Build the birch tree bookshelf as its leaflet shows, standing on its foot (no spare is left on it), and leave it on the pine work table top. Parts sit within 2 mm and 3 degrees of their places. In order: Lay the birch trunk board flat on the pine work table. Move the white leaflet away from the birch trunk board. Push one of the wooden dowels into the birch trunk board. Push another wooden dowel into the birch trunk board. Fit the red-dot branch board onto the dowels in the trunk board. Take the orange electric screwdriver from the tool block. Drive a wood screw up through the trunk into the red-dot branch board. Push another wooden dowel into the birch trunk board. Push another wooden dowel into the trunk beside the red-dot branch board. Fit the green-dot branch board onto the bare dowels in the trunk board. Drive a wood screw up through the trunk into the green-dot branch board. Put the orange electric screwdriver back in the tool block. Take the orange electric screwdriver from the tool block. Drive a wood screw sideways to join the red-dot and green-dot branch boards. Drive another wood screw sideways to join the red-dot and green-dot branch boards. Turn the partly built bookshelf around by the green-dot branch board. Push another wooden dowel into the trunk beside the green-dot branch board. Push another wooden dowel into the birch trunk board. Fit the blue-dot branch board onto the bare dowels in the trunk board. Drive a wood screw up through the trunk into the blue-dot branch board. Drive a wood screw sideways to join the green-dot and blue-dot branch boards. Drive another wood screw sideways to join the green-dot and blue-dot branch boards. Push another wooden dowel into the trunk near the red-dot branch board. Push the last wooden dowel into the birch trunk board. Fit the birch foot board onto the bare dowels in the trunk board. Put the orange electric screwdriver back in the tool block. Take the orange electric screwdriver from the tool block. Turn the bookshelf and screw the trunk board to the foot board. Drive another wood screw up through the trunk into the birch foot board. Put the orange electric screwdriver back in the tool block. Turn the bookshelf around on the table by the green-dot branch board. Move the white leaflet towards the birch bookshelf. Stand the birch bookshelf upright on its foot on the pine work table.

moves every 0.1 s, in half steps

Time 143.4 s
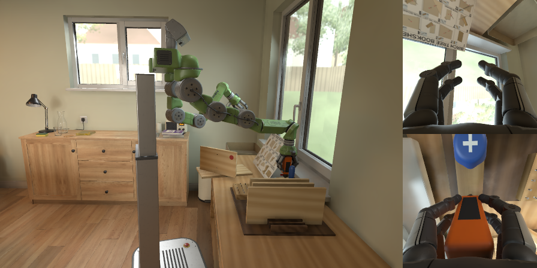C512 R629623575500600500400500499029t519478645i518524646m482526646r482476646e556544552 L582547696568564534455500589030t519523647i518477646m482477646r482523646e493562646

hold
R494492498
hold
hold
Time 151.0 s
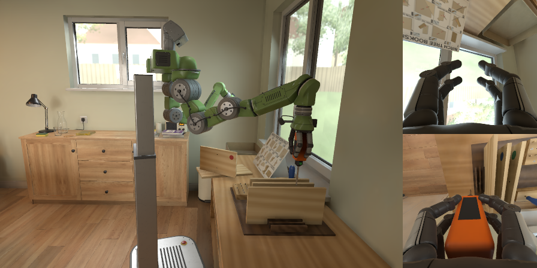C512 R595566470500600499506501600029t519478645i518524646m482526646r482476646e531526506 L574547705567564536453499588030t519523647i518477646m482477646r482523646e487563653

Ri501451468m501448466r501551465 B481545518
Ri501451468m501448466r501551465 B478551521
Ri501451468m501448466r501551465 B475557524
Ri501451468m501448466r501551465 B473560526
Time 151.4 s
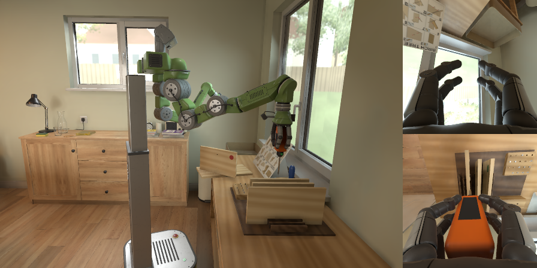C512 R586565499500600499499501600029t519478645i518524646m482526646r482476646e521526529 L549547733565564541447500585030t519523647i518477646m482477646r482523646e468563673

Ri501451468m501448466r501551465 B472562526
Ri501451468m501448466r501551465 B472563526
Ri501451468m501448466r501551465 B472564526
Ri501451468m501448466r501551465 B472561526
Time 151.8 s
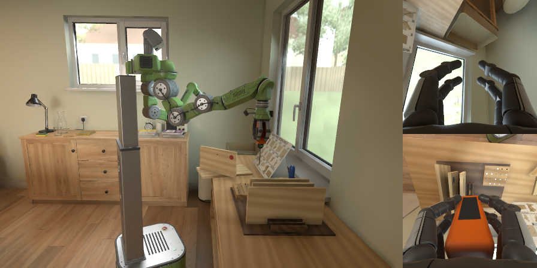C512 R572565532500600499492501600029t519478645i518524646m482526646r482476646e505526557 L517547762562564545441500581030t519523647i518477646m482477646r482523646e442563696

Ri501451468m501448466r501551465 B474558524
Ri501451468m501448466r501551465 B477553522
R500500496i501451468m501448466r501551465 B480547519
Ri501451468m501448466r501551465 B483539517
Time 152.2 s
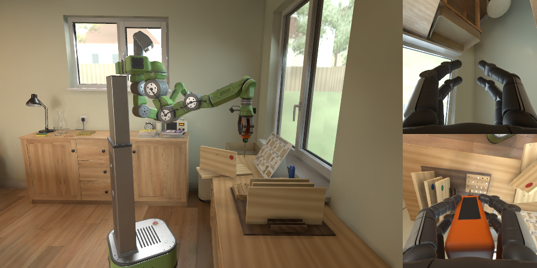C512 R559565558501600499486501599029t519478645i518524646m482526646r482476645e491526579 L490547784559564549436500577030t519523647i518477646m482477646r482523646e418563714

Ri501451468m501448466r501551465 B487530513
Ri501451468m501448466r501551465 B491521509
Ri501451468m501448466r501551465 B495511505
Ri501451468m501448466r501551465
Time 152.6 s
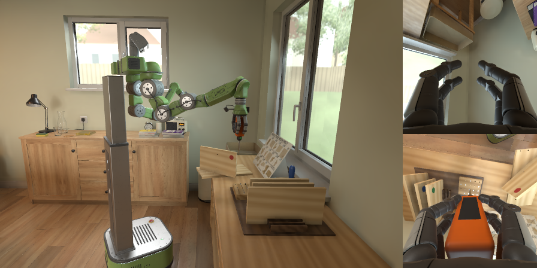C512 R554565568501600499483502599029t519478645i518524646m482526646r482476645e484526589 L480547792558564550434500575030t519523647i518477646m482477646r482523646e407563722

Ri501451468m501448466r501551465
Ri501451468m501448466r501551465
Ri501451468m501448466r501551465
Rt499533483i501451468m501448466r501551465
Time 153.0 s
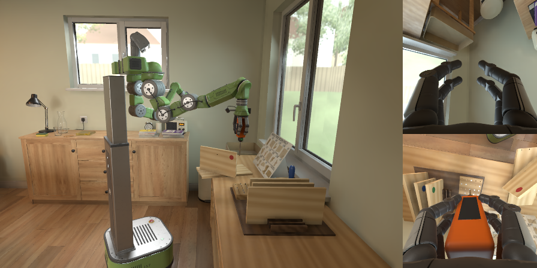C512 R556566566500600499483501599029t519478645i518524646m482526646r482476645e484526589 L481547790557564551434499575030t519523647i518477646m482477646r482523646e408563721

Ri501451468m501448466r501551465
Ri501451468m501448466r501551465
Ri501451468m501448466r501551465
Ri501451468m501448466r501551465
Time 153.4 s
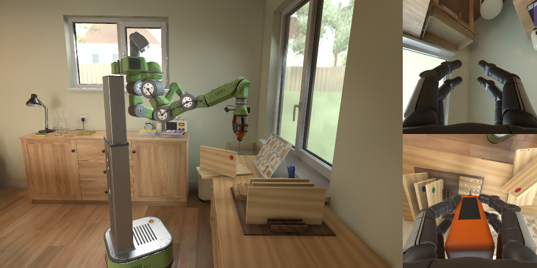C512 R555565567500600499483501599029t518478645i518524646m482526646r482476645e484526589 L480547791558564550434500575030t519523647i518477646m482477646r482523646e407563722

Ri501451468m501448466r501551465
R498500500i501451468m501448466r501551465
R504520498i501451468m501448466r501551465
R514544494i501451468m501448466r501551465
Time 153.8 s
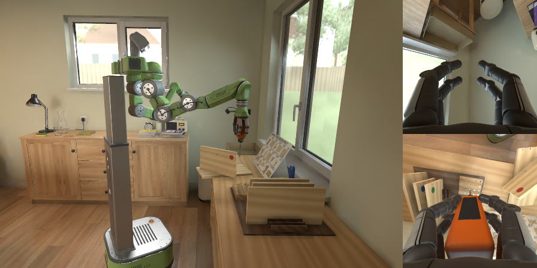C512 R556569566500600499483501599029t518478645i518524646m482526646r482476645e485527588 L481547791558564550434500575030t519523647i518477646m482477646r482523646e407563722

R524570490i501451468m501448466r501551465
R526586488i501451468m501448465r501551465
R516596486i501451468m501448465r501551465
R500594488i502451468m501448465r501551465
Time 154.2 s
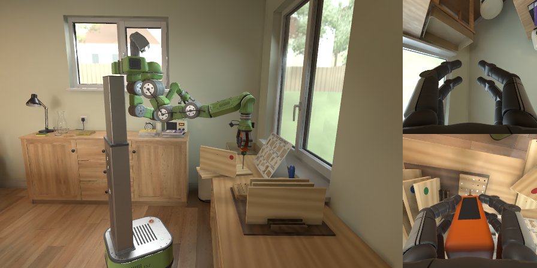C512 R561588563499600499483500599029t518478645i518524646m482526646r482476645e489538587 L481547791557564550434500575030t519523647i518477646m482477646r482523646e407563722

R482590500i502451468m501448466r501551465
R470582514i502451468m501448466r501551465
R470568522i502451469m501448466r501551465
R476554524i502451469m501448466r501551465
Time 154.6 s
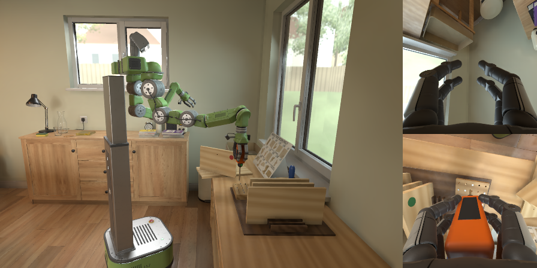C512 R556604566500600499483501599029t518478645i518524646m482526646r482476645e483550588 L481547791558564550434500575030t519523647i518477646m482477646r482523646e407563722

R486540516i502451469m501448466r501551465
R494530508500500498500i502451469m501448466r501551465
R498516500i502451469m501448466r501551465
R496508500i502451469m501448466r501551465
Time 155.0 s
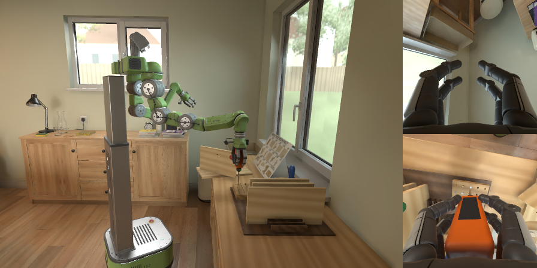C512 R556611567501600499483501599029t518478645i518524646m482526646r482476645e481555590 L481547791557564550434500575030t519523647i518477646m482477646r482523646e407563722

Ri502451469m501448466r501551465
Ri502451469m501448466r501551465
Ri502451469m501448466r501551465
Rt499533484i502451469m501448466r501551465
Ri502451469m501448466r501551465
Ri502451469m501448466r501551465
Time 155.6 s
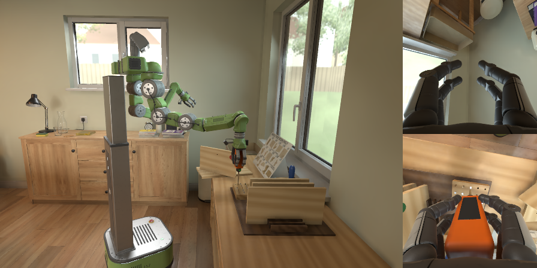C512 R555611567501600499483501599029t518478645i518524646m482526646r482476645e481555590 L481547791558564550434500575030t519523647i518477646m482477646r482523646e407563722

R498498500i502451469m501448466r501551465
Ri502451469m501448466r501551465
R498496500i502451469m501448466r501551465
Ri502451469m501448466r501551465
Ri502451469m501448466r501551465
Ri501451469m501448466r501551465
R496496502i501451469m501448466r501551465
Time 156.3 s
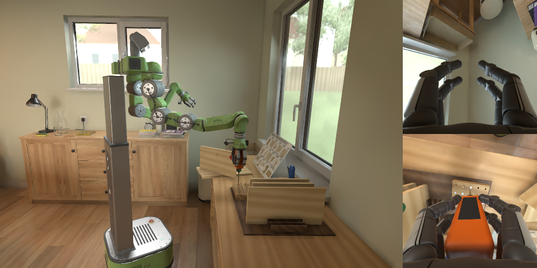C512 R556612567501600499483501599029t518478645i518523646m482526646r482476645e481555590 L481547791557564550434500575030t519523647i518477646m482477646r482523646e407563722

R494498502i501451469m501448466r501551465
R494500502i501451469m501448466r501551465
R492502504i501451469m501448466r501551465
R492502504i501451469m501448466r501551465
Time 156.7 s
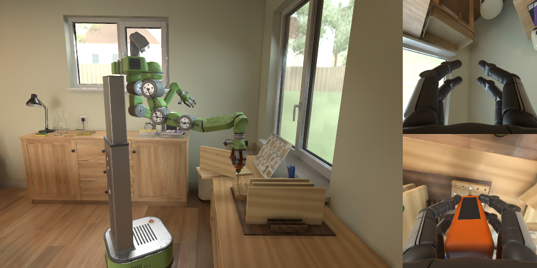C512 R555613568501600499483501599029t518478645i518523646m482526646r482476645e480556590 L481547791557564550434500575030t519523647i518477646m482477646r482523646e407563722

Ri501451469m501448466r501551465
R496496502i501451469m501448466r501551465
Ri501451469m501448466r501551465
R496498500i501451469m501448466r501551465
Ri501451469m501448466r501551465
R496500500i501451469m501448466r501551465
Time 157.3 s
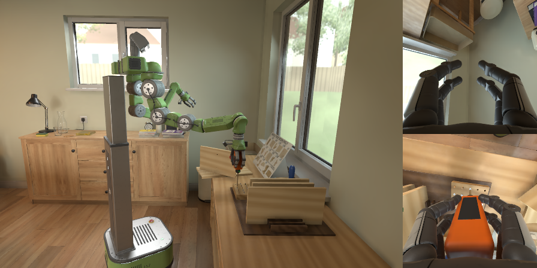C512 R554613568501600499483501599029t518478645i518523646m482526646r482476645e480557590 L481547791558564550434500575030t519523647i518477646m482477646r482523646e407563722

R498502502i501451469m501448466r501551465
R498504502i501451469m501448466r501551465
R498504502i501451469m501448466r501551465
R496504500i501451469m501448466r501551465
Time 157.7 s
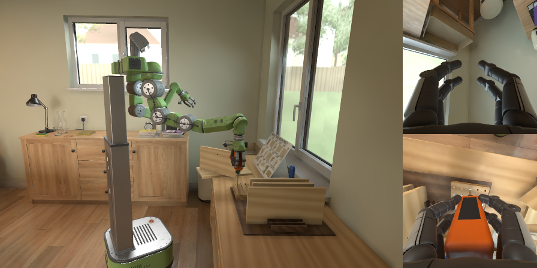C512 R555615568501600499483501599029t518478645i518523646m482526646r482476645e480557590 L481547791558564550434500575030t519523647i518477646m482477646r482523646e407563722

R496504500i501451469m501448466r501551465
R496504500i501451469m501448466r501551465
Ri501451469m501448466r501551465
R498506502i501451469m501448466r501551465
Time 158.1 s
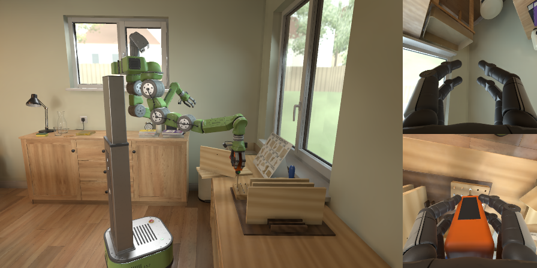C512 R554615568501600499483501599029t518478645i518524646m482526646r482476645e480557590 L481547791558564550434500575030t519523647i518477646m482477646r482523646e407563722

Ri501451469m501448466r501551465
Ri501451469m501448466r501551465
R496506500i501451469m501448466r501551465
Ri501451469m501448466r501551465
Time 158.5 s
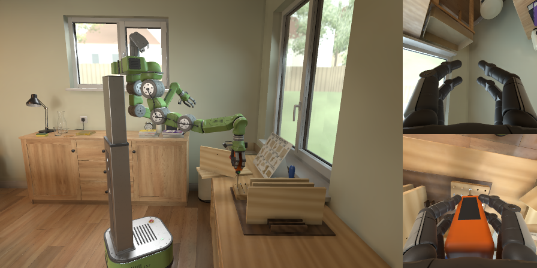C512 R555615568501600499483501599029t518478645i518523646m482526646r482476645e480557590 L481547791558564550434500575030t519523647i518477646m482477646r482523646e407563722

Ri501451469m501448466r501551465
R496504500i501451469m501448466r501551465
R496500500i501451469m501448466r501551465
R496496500i501451469m501448466r501551465
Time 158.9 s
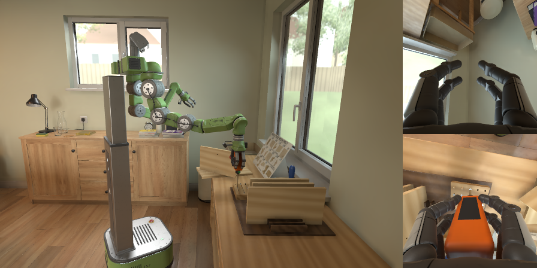C512 R554615568501600499483501599029t518478645i518523646m482526646r482476645e480557590 L481547791558564550434500575030t519523647i518477646m482477646r482523646e408563722

R498492500i501451469m501448466r501551465
R498486500i501451469m501448466r501551465
R498478500i501451469m501448466r501551465
R496472500i501451469m501448466r501551465
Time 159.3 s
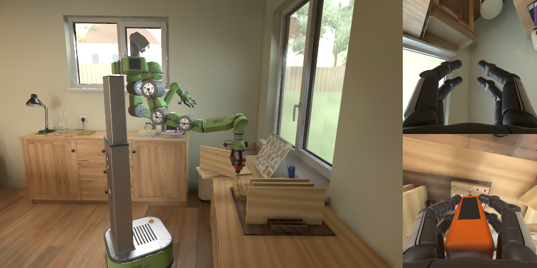C512 R555613568501600499483501599029t518478645i518523646m482526646r482476645e480556590 L481547791557564550434500575030t519523647i518477646m482477646r482523646e407563722

R496470500i501451469m501448466r501551465
R496468502i501451469m501448466r501551465
R498464502i501451468m501448465r501551464
R498464500i501451468m501448465r501551464
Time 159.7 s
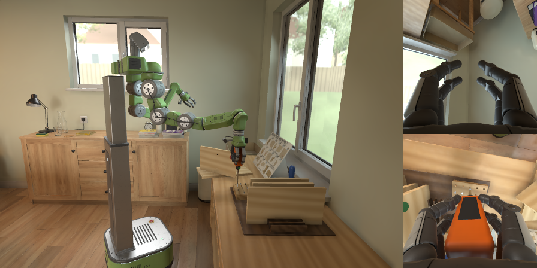C512 R554607568501600499483501599029t518478645i518523646m482526646r482476645e480554590 L481547791558564550434500575030t519523647i518477646m482477646r482523646e407563722

R498464500i501451468m501448465r501551464
R496468500i501451469m501448466r501551465
R496474502i501451469m501448466r501551465
R498484502i501451468m501448465r501551464
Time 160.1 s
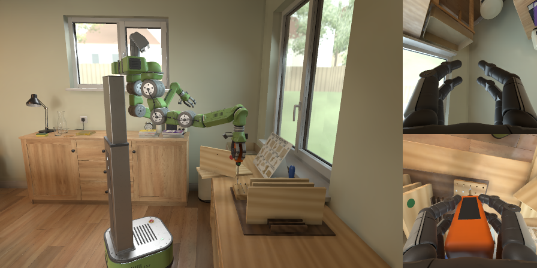C512 R554602568501600499483501599029t518478645i518523646m482526646r482476645e480551590 L481547791557564550434500575030t519523647i518477646m482477646r482523646e407563722

R498492502i501451468m501448465r501551464
Rt500533484i501451468m501448465r501551464
Ri501451468m501448465r501551464
Ri501451468m501448465r501551464
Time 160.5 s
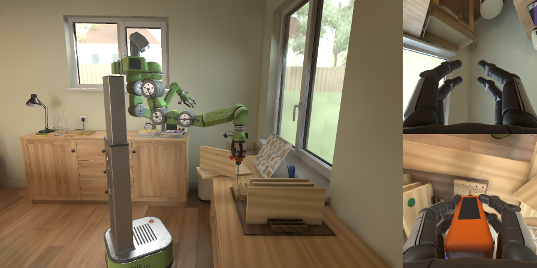C512 R554601568501600499483501599029t519478645i518523646m482526646r482476645e480551590 L481547791557564550434500575030t519523647i518477646m482477646r482523646e407563722

R494494500496498500500t499533484i501451469m501448466r501551465e500506504 L502492492496498498500
R488492498486496502500i501451469m501448466r501551465e498514512 L514482478488494494500
R484490498478492504500i501451469m501448466r501551465 L528468464480490490500
R480490496470490506500i501451468m501448465r501551464 L538460452472488488500
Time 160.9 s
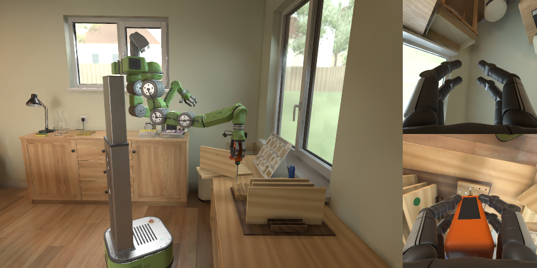C512 R553601567500600493481507598029t519478645i518524646m482526646r482476645e479553592 L483545788558566549432506573030t519523647i518477646m482477646r482523646e410559721

R480488496466490506500i501451468m501448465r501551464 L542454444468488486500
R480484498464488506500i501451468m501448465r501551464 L542450440468486486500
R482480498464488504500i501451469m501448466r501551465 L540450438466486486500
R484478498464488504500i501451469m501448466r501551465 L540450434466486486500
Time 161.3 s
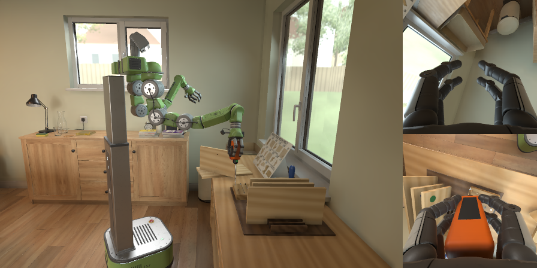C512 R549598565498594465472533590029t519478645i518524646m482526646r482476645e476558598 L494534774560570538427531560030t519523647i518477646m482477646r482523646e416549720

R488476500464488504500i501451468m501448465r501551464 L538450434466484488500
R492472502464488504500i501451468m501448465r501551464 L538448432466484490500
R494470504466488504500i501451468m501448465r501551464 L536448432466484490500
R496468506466488502500i501451468m501448465r501551464 L534448430466484490500
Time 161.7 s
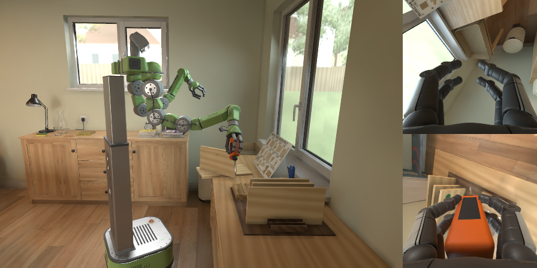C512 R548593565500584445464551578029t519478645i518524646m482526646r482476645e474562604 L502525761562573529424547544030t519523647i518477646m482477646r482523646e422537717

R498466508464488502500i501451468m501448465r501551464 L532446428466484492500
R498464510464486502500i501451468m501448465r501551464 L530444426466484492500e532448486
R500460514464486502500i501451468m501448465r501551464 L528444426466484494500e536454486
R502460518464488500500i501451469m501448466r501551465 L526446426466482494500
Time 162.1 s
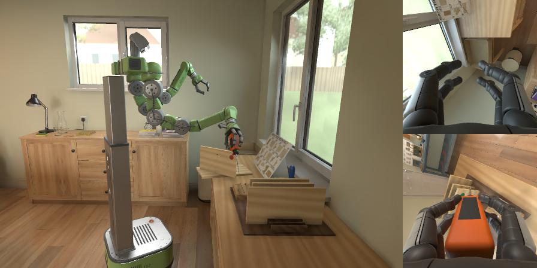C512 R549585566505564424455570556029t519478645i518524646m482526646r482476645e471566609 L511512743563576517423561518030t519523647i518477646m482477646r482523646e428526713

R504456522464488498500i502451468m501448466r501551464 L526444424466482496500
R500458524464486500500i502451468m501448465r501551464 L524446422466484496500
R500454528464486500500i502451468m501448465r501551464 L520442420466484496500
R500452532464488498500i502451468m501448466r501551464 L518442418466482498500
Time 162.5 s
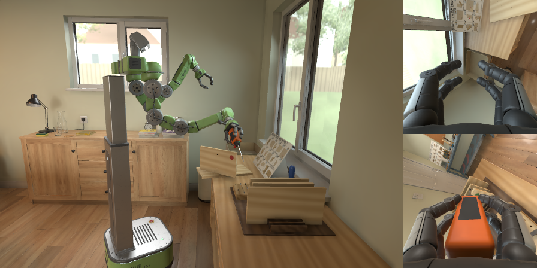C512 R550576571514543411451582531029t519478645i518524646m482526646r482476645e467568613 L517501726563577507423564493030t519523647i518477646m482477646r482523646e431513708

R498450536464488496500i502451468m501448466r501551464 L516440418466482498500
R494448538464488496500i502451468m501448466r501551464e490508510 L516440418466482500500e520446476
R492446542464488496500i502451469m501448466r501551465e482516516 L514440418464482500500e522448476
R488446548464488496500i502451468m501448466r501551464 L510440416466482500500
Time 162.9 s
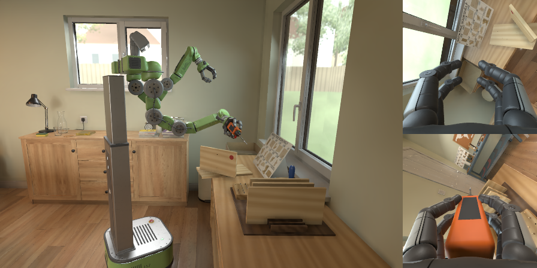C512 R550565578523518404452588505029t519478645i518524646m482526646r482476645e463570617 L522489708563578496426558467030t519523647i518477646m482477646r482523646e434500702

R484446552464488496500i502451468m501448466r501551464 L508440416466482502500
R480444552464488496500i502451468m502448466r501551464 L506436416466484504500
R482456542472490496500i502451469m502448466r501550465 L502450434474488502500e532474482
R488476522i502451468m502448466r501550464 L498474468486494500500
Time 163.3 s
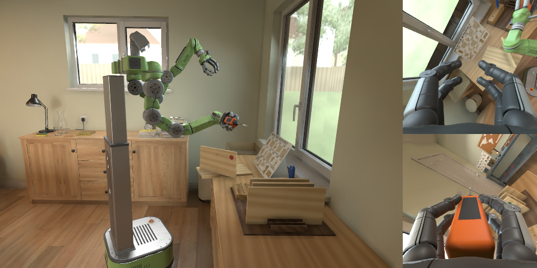C512 R547554589531494405455587480029t519478645i518524646m482527646r482476645e458573619 L524477691562577486430546446030t519523647i518477646m482477646r482523646e437489696

R496490506496500498500i502451468m502448466r501551464
Ri502451468m502448466r501550464 L496500504
Rt499532485i502451469m502448466r501550465
R494498500i502451469m502448466r501550465
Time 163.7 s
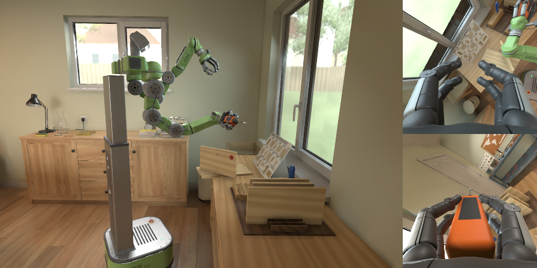C512 R547553589531492405456587478029t518478645i518524646m482527646r482476645e458573619 L524476690562577485430545445030t519523647i518477646m482477646r482523646e439490696

Ri502451469m502448466r501550465
Ri502451468m502448466r501550465
Ri502451468m502448466r501550465 L492498504
Ri502451468m502448466r501550465 L490498506
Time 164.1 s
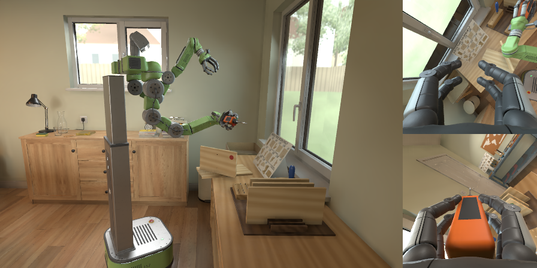C512 R547553589531492405456587478029t518478645i518524646m482527646r482476645e458573619 L524476690562577485430546445030t519523647i518477646m482477646r482523646e438490696

Ri502451469m502448466r501550465
Ri502451469m502448466r501550465
Ri502451469m502448466r501550465
Ri502451468m502448466r501550465
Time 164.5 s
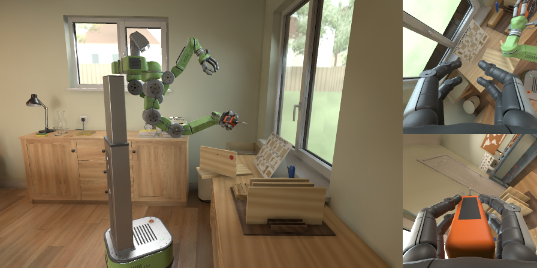C512 R547553589531492405456587478029t518478645i518524646m482527646r482476645e458573619 L523476690562577485430546445030t519523647i518477646m482477646r482523646e438490696

R494490508496498500500i502451468m502448466r501550465 L496490490496498500500
R484470530484494498500i502451469m502448466r501550465 L498468458484490504500
R472450552470492494500i502451469m502448466r501550465 L500446428472484506500
R462442564464490492500i502451469m502448466r501550465 L496436412468482506500
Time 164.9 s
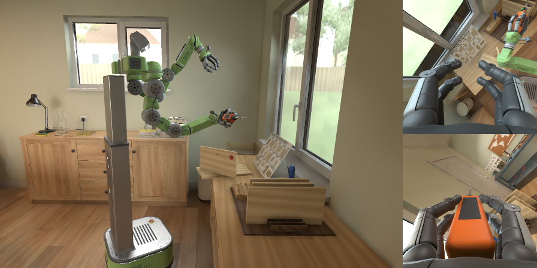C512 R545548595534481408458585467029t518478645i518524646m482527646r482476645e455574619 L524471682561577480433537436030t519523647i518477646m482477646r482523646e438483693

R456442568464490492500i502451469m502448466r501550465 L494434410468482508500
R454444570464490490500i502451469m502448466r501550465 L492432412466482508500
R450444572464490490500i502451469m502448466r501550465 L492434414466484508500
R446446574464492490500i502451469m502448466r501550465 L492438418468484510500
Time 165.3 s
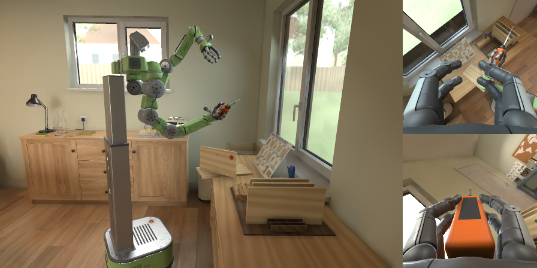C512 R536536610539457418467576444029t518478645i518524646m482527646r482476645e447576619 L524457663559575470440516422030t519523647i518477646m482477646r482523646e437468686

R442448576464492488500i502451469m502448466r501550465 L492444428474486508500
R438452576464492486500i502451469m502448466r501550465 L490456448480490506500
R436456576462492486500i502451469m502448466r501550465 L492472468486494502500
R432458576464494484500i502451469m502448466r501550465 L494486486
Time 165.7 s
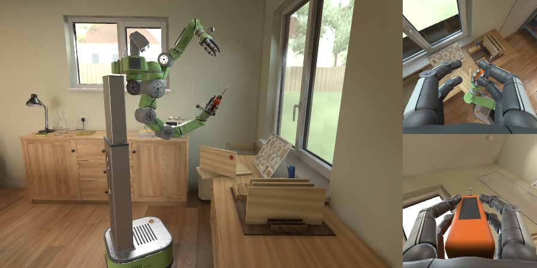C512 R523525626538435435476561425029t518478645i518524646m482527646r482476645e441577617 L523448651557574464446501416030t519523647i518477646m482477646r482523646e436459682

R430462576464494484500i502451469m502448466r501550465
R428466574464494484500i502451469m502448466r501550465
R424470572464494482500i502451469m502448466r501550465
R422476570466494480500i502451469m502448466r501550465
